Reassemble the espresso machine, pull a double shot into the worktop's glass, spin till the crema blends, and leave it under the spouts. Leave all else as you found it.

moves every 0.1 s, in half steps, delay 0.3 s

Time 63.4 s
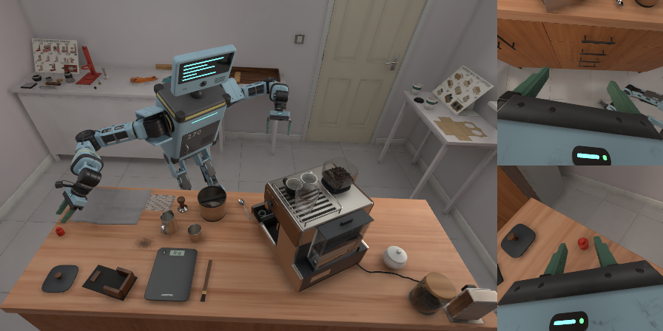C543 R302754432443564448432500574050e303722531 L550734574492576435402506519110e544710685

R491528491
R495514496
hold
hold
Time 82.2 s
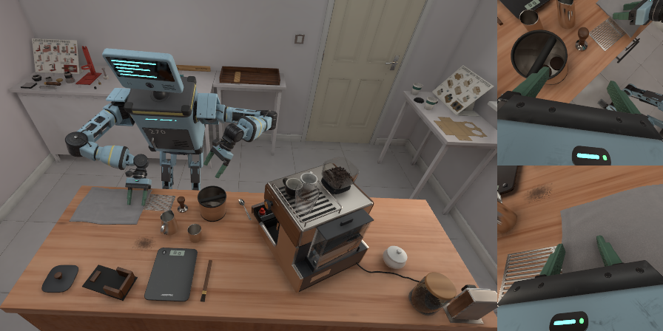C543 R369771467496562421400500505060e299716516 L461735493449576460445506583110e535710576

hold
hold
hold
R500506500500500500490
R500506500500500500490
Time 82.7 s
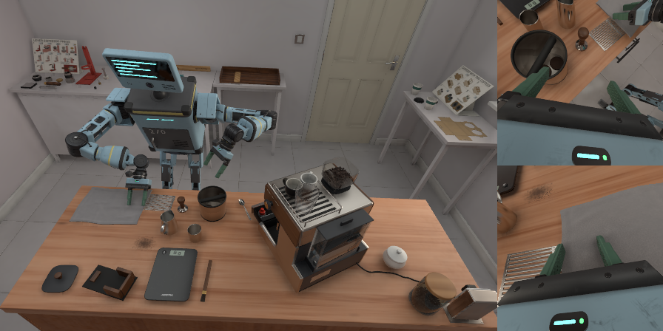C543 R369771467496561421400500505060e298716516 L461735493449576460445506583110e535710576

R500506500503500501490
R500506500503500501490
R500504500502500499490
R498506501502500499490
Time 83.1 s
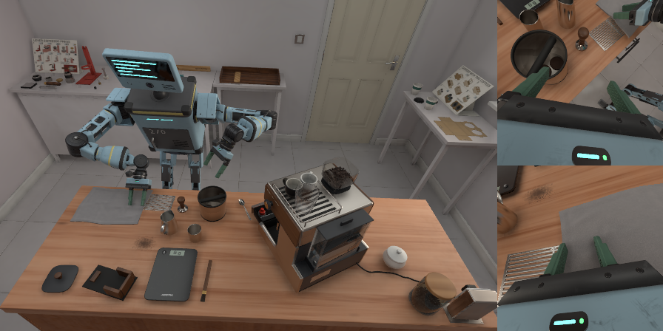C543 R369771467496561421400501505044e298716516 L461735493449576460445506583110e535710576

R498506501503500501490
R498506501501500502490
R500506500501500502490
R500506500502500499490
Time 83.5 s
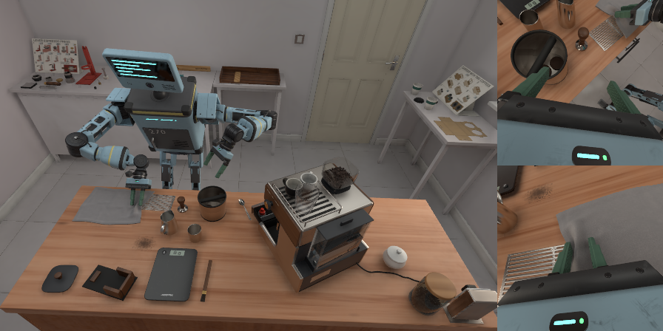C543 R369771467496561421400501505024e298716516 L461735493448576460445506583110e535710576

R500506500502500499493
R498506501503500501494
hold
hold
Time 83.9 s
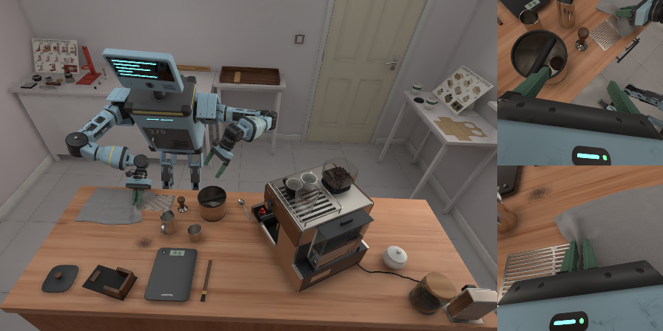C543 R369771467496561421400501505006e299717516 L461735493448576460445506583110e535710576

hold
R500506500502500499490
hold
hold
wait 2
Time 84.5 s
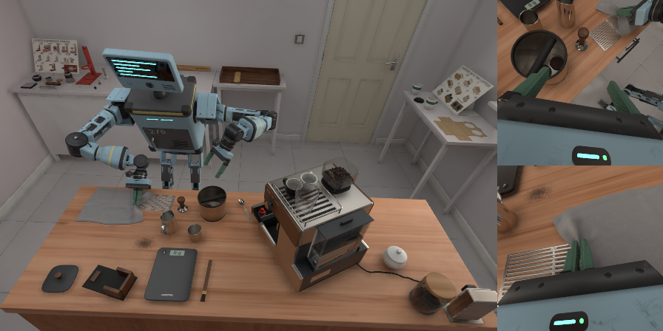C543 R370771467496561421400501505005e298717516 L461735493449576460445506583110e535710576

R496494500
R489482501
R482462500501500502500
R474444502
R456436502501500502500e455454518
R441436503e443452529
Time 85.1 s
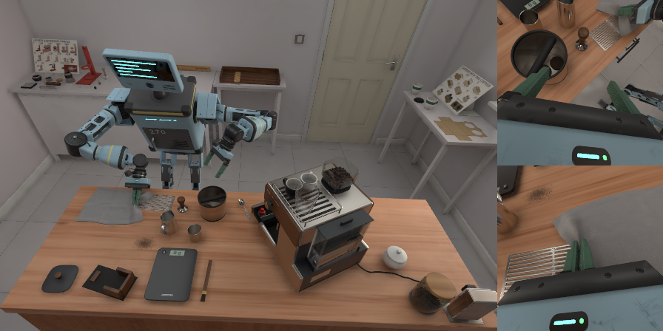C543 R368769467496562421400501505005e297715517 L461735493448576460445506583110e535710576

R433436501
R431436501 L500500500500498500500
R429438502501500502500 L498504496502490499500
R428436501 L497504495504480495500
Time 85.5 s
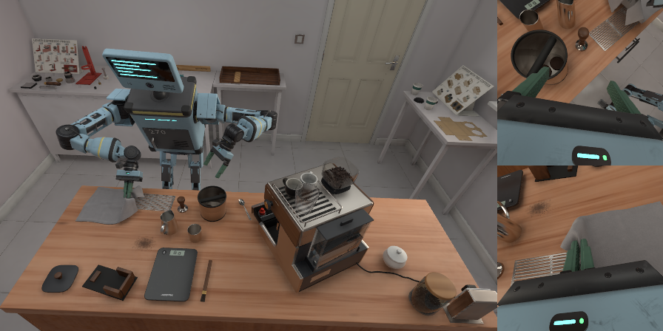C543 R360756468496562422400500505005e288707521 L461734493448576460445506583110e535710576

R428438501e439468556 L494506492510466493500
R428436501e442470559 L489508488511452490500
R427438502e448480560 L484508486513444491500
R425440502e451484563 L478506487514442493500
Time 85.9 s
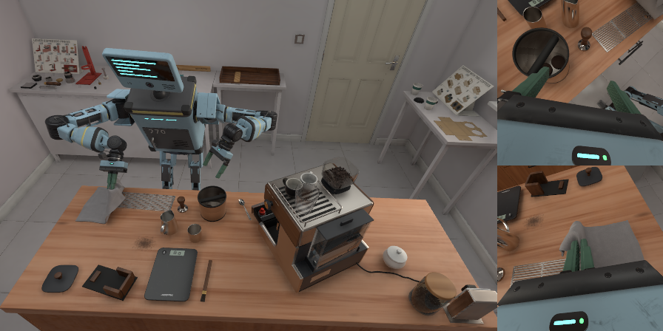C543 R344742468496562422400500505005e273700531 L461735493453577457438506579110e535711574

R422444502e452490565 L470508486514440493500
R418454502e457498565 L463510485515440495500e433526386
R416458503e459502566 L457510486516442496500e433498395
R415456501 L451506487517442498500e434468406
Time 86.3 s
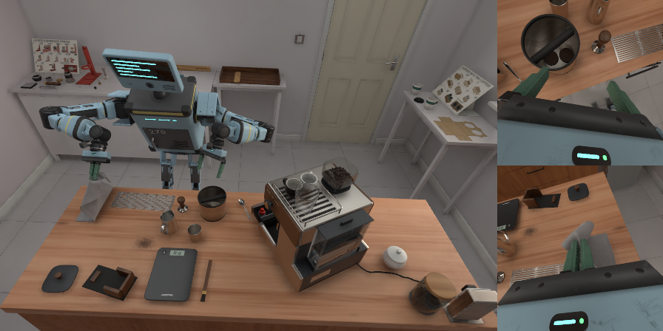C543 R328728469496562421400500505005e261695545 L458736490476584451413504550110e529722557

R419468503 L444512488518442500500e434458415
R428468503 L439508486517442503500e430450424
R449480501 L435512486516444505500e428448434
R469486500 L430512486515444508500e428446442
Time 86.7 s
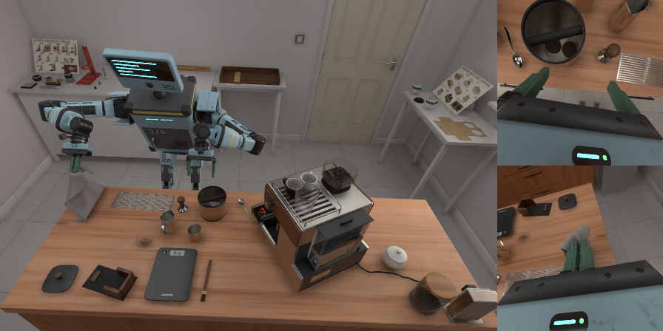C543 R310719470496562422400500504005e252695559 L449738487500590457400504508110e515722535

R484494499 L426514486515442508500e424448449
L421514486514442511500e425446458
R500500500 L418516485513442512500e427446468
L417518486511442512500e426450473
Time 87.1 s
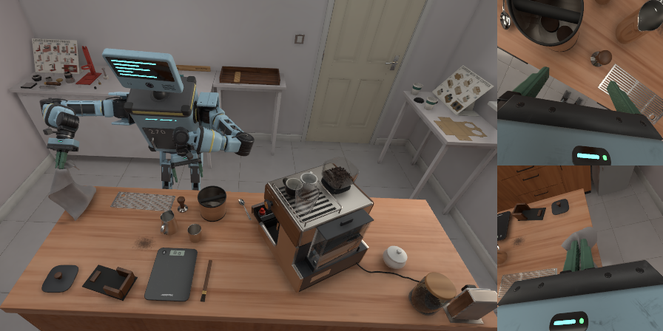C543 R298714470496562422400500504005e249697567 L434741484513595471406503466110e499711520

L412520486510444515500e426458477
L411526485508444516500e426484479
L411526485505444515500e430506482
L412530486504444516500
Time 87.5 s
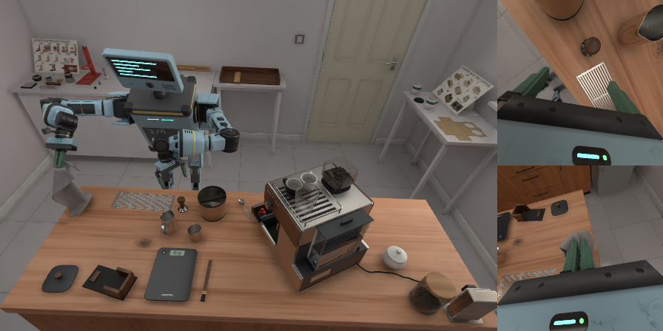C543 R298713470496562421400500505005e249697568 L417744481516598487430502429110e482699512

L418532485504448516500
L430528486503456514500
L451520491501468511500
L469512496499480507500
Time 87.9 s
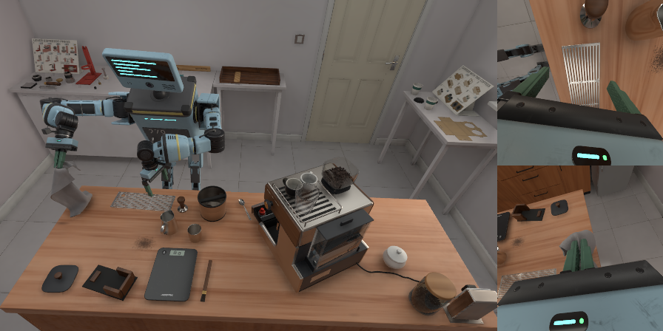C543 R298713470496562422400500505005e249697568 L397750478508600498466501406110e466699507

L487506497
hold
L500500500
hold
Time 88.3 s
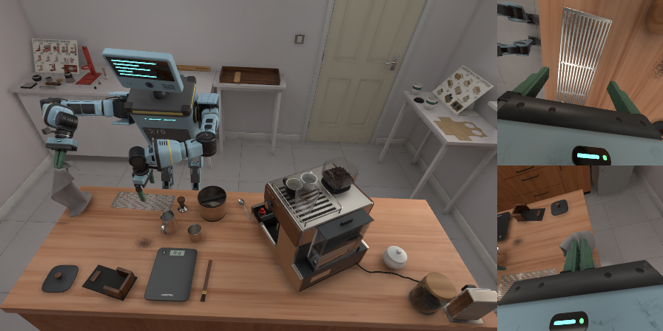C543 R298713470496562422400500505005e249697568 L386755476501600500491500400110e457703506

hold
hold
hold
hold
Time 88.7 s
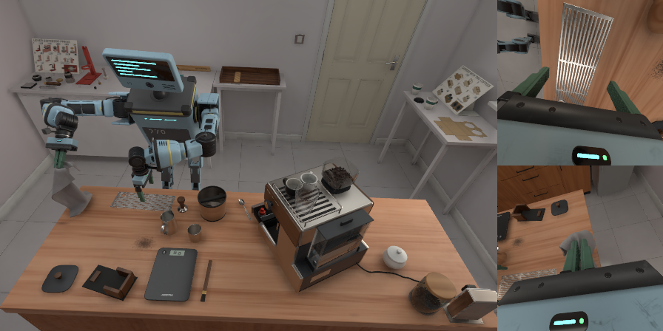C543 R298713470496562422400500505005e249697568 L385755476500600500491500400110e457703506

hold
hold
hold
hold
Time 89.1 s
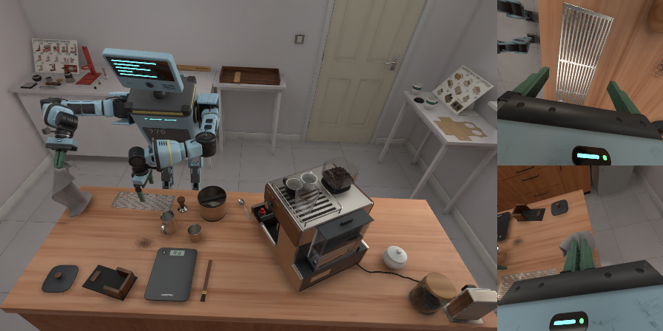C543 R298713470496562422400500505005e249697568 L385755476500600500491500400110e457703506

hold
hold
hold
hold
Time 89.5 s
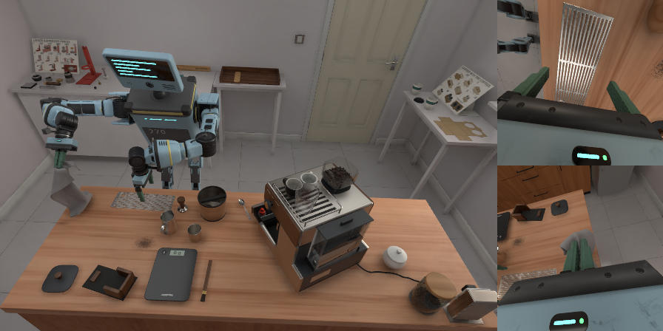C543 R298713470496562422400500505005e249697568 L385755476500600500491500400110e457703506

hold
hold
hold
hold
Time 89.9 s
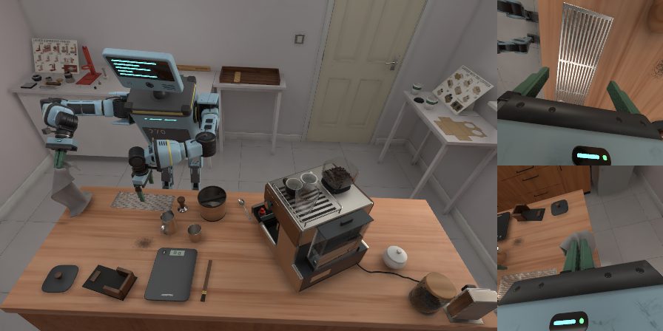C543 R298713470496562422400500505005e249697568 L385755476500600500491500400110e457703506

hold
hold
hold
hold
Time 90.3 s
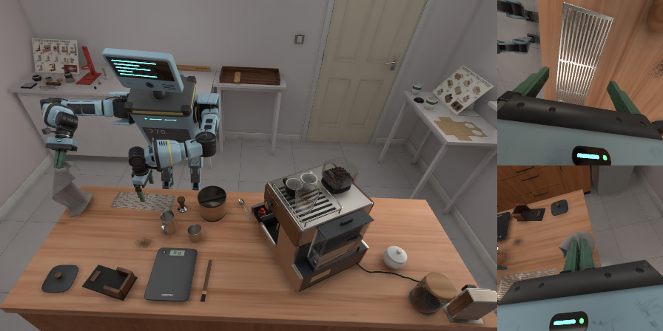C543 R298713470496562422400500505005e249697568 L385755476500600500491500400110e457703506

hold
hold
hold
hold
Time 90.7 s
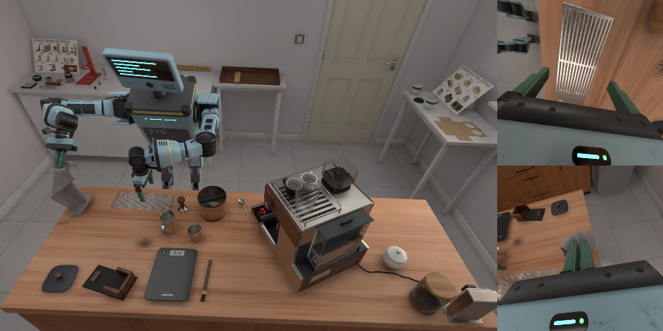C543 R298713470496562422400500505005e249697568 L385755476500600500491500400110e457703506

hold
hold
hold
hold
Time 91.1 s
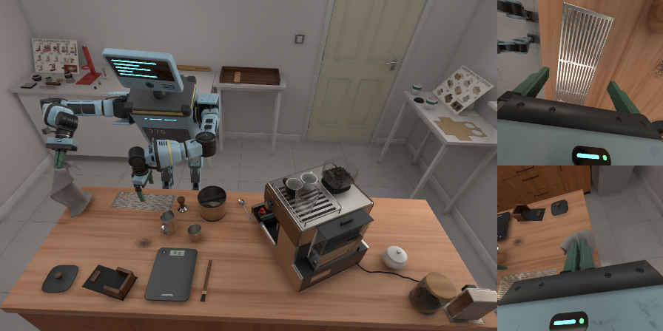C543 R298713470496562422400500505005e249697568 L385755476500600500491500400110e457703506

hold
hold
hold
hold
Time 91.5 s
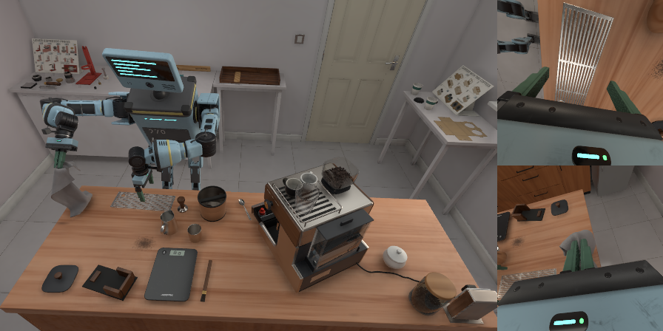C543 R298713470496562422400500505005e249697568 L385755476500600500491500400110e457703506

hold
hold
hold
hold
hold
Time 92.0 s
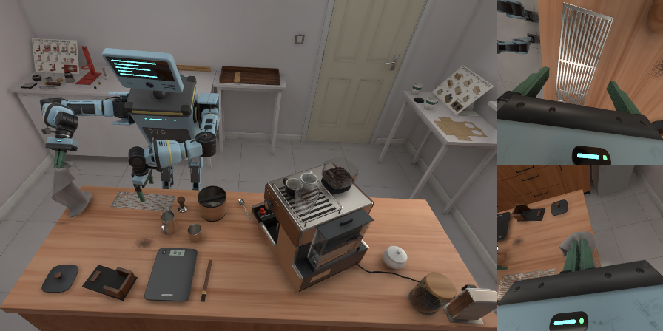C543 R298713470496562422400500505005e249697568 L385755476500600500491500400110e457703506

hold
hold
hold
hold
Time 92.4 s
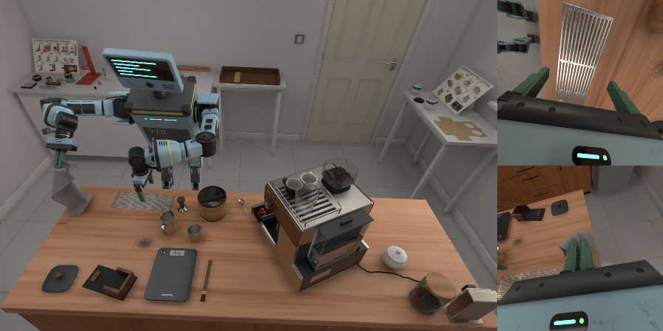C543 R298713470496562422400500505005e249697568 L385755476500600500491500400110e457703506

hold
hold
hold
hold
